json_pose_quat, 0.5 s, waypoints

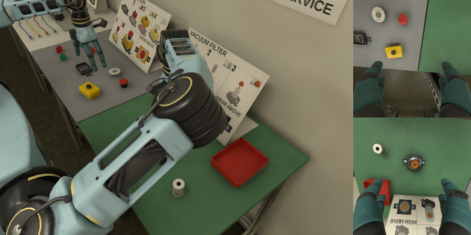R 499 -24 215, 0 0 -100, 0 100 0, 112, tips 19 -66 131, 19 66 131, -19 66 131, -19 -66 131. L 432 371 229, 0 0 -100, 0 -100 0, 112, tips 19 66 131, 19 -66 131, -19 -66 131, -19 66 131. Base. Camera 105 -465 762, 48 52 -71, 75 -66 2
{"right": {"position": [0.499, -0.024, 0.215], "rotation": [0.001, 0.000, -1.000, 0.002], "gripper": 0.112, "thumb": [0.019, -0.066, 0.131], "index": [0.019, 0.066, 0.131], "middle": [-0.019, 0.066, 0.131], "ring": [-0.019, -0.066, 0.131]}, "left": {"position": [0.432, 0.371, 0.229], "rotation": [0.002, 1.000, 0.000, -0.002], "gripper": 0.112, "thumb": [0.019, 0.066, 0.131], "index": [0.019, -0.066, 0.131], "middle": [-0.019, -0.066, 0.131], "ring": [-0.019, 0.066, 0.131]}, "base": [0.000, 0.000, 0.000]}

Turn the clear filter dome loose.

{"right": {"position": [0.470, -0.016, 0.198], "rotation": [0.000, 0.000, -1.000, 0.001], "gripper": 0.091, "thumb": [0.019, -0.054, 0.131], "index": [0.019, 0.054, 0.131], "middle": [-0.019, 0.054, 0.131], "ring": [-0.019, -0.054, 0.131]}, "left": {"position": [0.435, 0.330, 0.212], "rotation": [0.001, 0.967, -0.256, -0.002], "gripper": 0.091, "thumb": [0.019, 0.054, 0.131], "index": [0.019, -0.053, 0.131], "middle": [-0.019, -0.053, 0.131], "ring": [-0.019, 0.053, 0.131]}, "base": [0.000, 0.001, 0.000]}
